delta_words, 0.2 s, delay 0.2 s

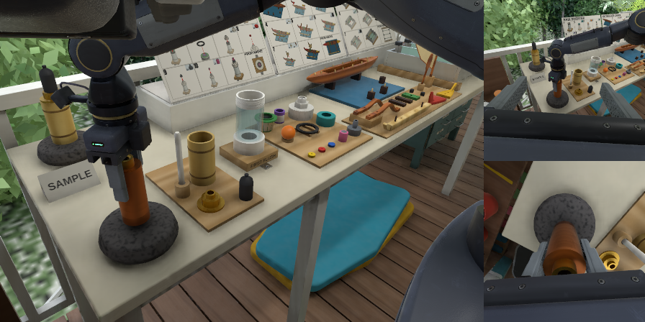R -183 333 459, 0 100 0, 18 0 98, 47. L -91 12 140, -19 27 94, 98 4 18, 110. Camera 456, 1 53 85, 100 -2 0

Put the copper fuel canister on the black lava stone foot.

R down 8 close 10 L right 0 tipaway 0
